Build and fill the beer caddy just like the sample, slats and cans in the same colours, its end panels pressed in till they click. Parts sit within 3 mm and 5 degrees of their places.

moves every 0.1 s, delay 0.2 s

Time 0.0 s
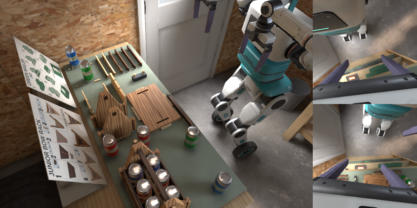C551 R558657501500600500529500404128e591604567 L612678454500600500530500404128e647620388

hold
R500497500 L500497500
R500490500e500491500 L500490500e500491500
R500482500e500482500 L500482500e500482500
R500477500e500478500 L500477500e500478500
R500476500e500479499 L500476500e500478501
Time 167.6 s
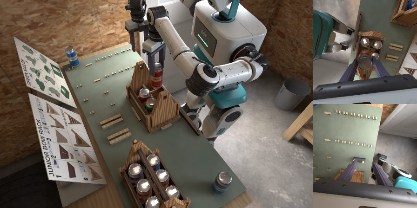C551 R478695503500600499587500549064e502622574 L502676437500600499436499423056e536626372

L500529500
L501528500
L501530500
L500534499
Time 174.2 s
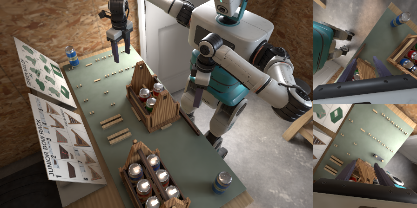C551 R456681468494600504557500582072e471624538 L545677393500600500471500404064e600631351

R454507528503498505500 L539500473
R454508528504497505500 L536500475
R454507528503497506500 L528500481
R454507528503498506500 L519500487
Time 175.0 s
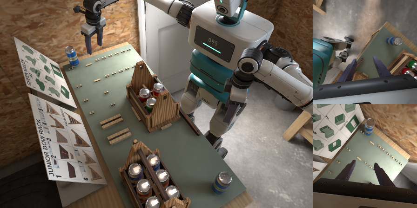C551 R416688494480597512551500586072e473632547 L569677376500600500471500404064e633638347

R453507527502498506500
R453507527502497506500
R453506527503497506500
R454507526503498506500
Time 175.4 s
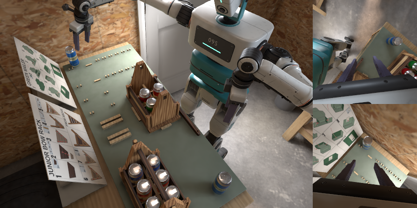C551 R396691507473595515547500588072e472633545 L569677376500600500471500404064e633638347

R456510525502498506500
R460512522501498506500
R473515513501498504500
R487517505
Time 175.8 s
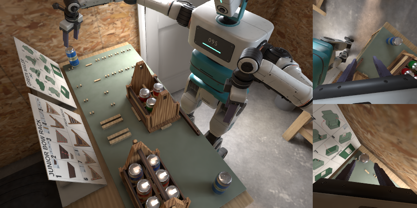C551 R376695520466593517545500590072e468635539 L569677376500600500471500404064e633638347

R495511500
hold
R500500499500500501500
hold
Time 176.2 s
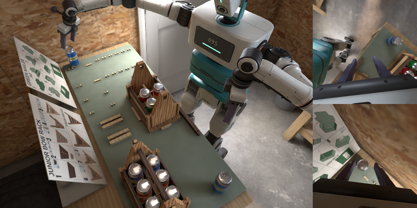C551 R371701523464592518543500590072e466638535 L569677376500600500471500404064e633638347

hold
R501508497
R502518494
R501523495
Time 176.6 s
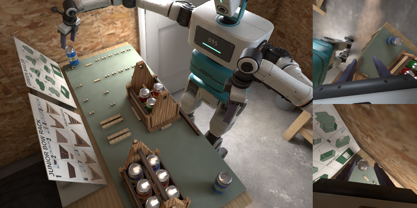C551 R371701522463591518543500590072e467638536 L569677376500600500471500404064e633638347

R501524498
R500522500
R500518500
R500510499
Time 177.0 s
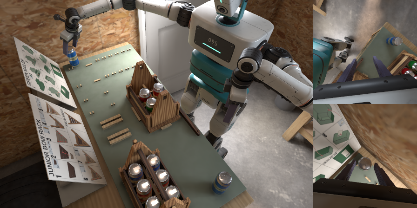C551 R372711521463591518543500590072e466641536 L569677376500600500471500404064e633638347

R500503499
hold
R500500500500500500478
hold
hold
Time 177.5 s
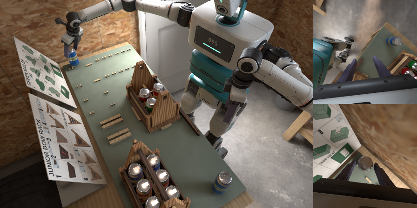C551 R372715520463591518543500590072e466643535 L569677376500600500471500404064e633638347

hold
hold
hold
hold
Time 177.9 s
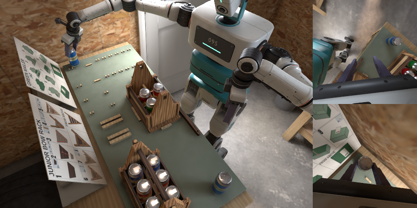C551 R372715521463591518543500590056e466643535 L569677376500600500471500404064e633638347

hold
R502488499
R506476496
R517468488500501500500
R528466481500502500500
R534468476500502500500
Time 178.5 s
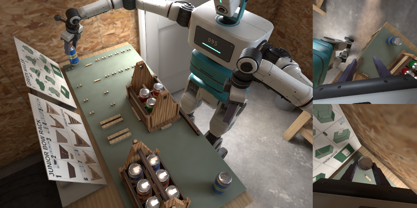C551 R374709519463591518544500590056e467641537 L569677376500600500471500404064e633638347

R538473473500503500500
R540475472500503500500e506490509
R540476472500502500500e504490505
R540476472499502499500e502492501
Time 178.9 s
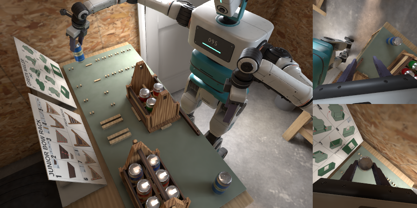C551 R389696508464591519547500588056e470637544 L569677376500600500471500404064e633638347

R540476472499503499500e501490497
R540476471500503500500e500488493
R540476471500502500500e499487490
R540476471500502499500e499485488
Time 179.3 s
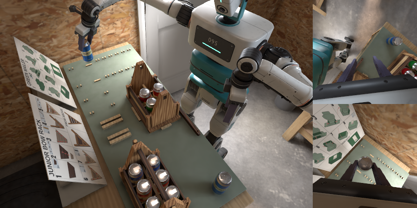C551 R407685496464591520550500587056e471633545 L569677376500600500471500404064e633637347

R540476471500503499500e499483484
R540476471500503500500e499482482
R541476471500502500500e500481480
R541476471500502500500e503475478
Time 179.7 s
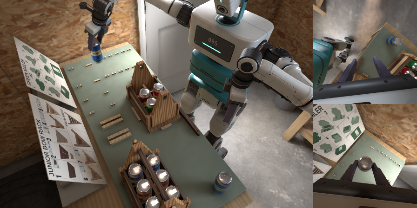C551 R424675483465591522553500585056e471626540 L569677376500600500471500404064e633637347

R540476471500502500500e507470476
R540476471500503500500e512465474
R540476472500503499500e514467473
R540476472500502499500e517467473
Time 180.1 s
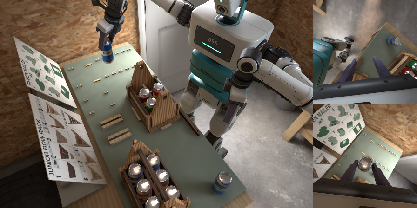C551 R441665470466591523556500583056e472616530 L569677376500600500471500404064e633637347

R540476472500502500500e518469471
R540476472500502500500e521470471
R540478472500502500500e525472470
R540488471500503500500e522480469
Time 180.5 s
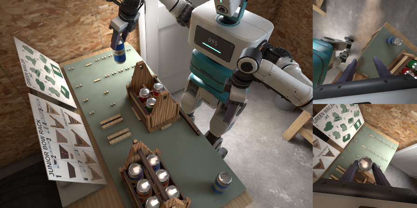C551 R459654458467591524559500581056e479601518 L569677376500600500471500404064e633637347

R538502473500503500500e515489470
R527524481500503500500e504499478
R514543490e495507486
R504552497500502500500e490512490
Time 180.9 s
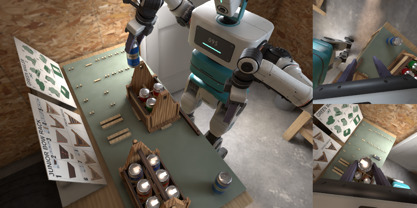C551 R476652446468591526562500578056e488592504 L569677376500600500471500404064e633637347

R501552499e488513491
R501546500500501499500e486516492
R501539500e486517492
R500533500500501500500
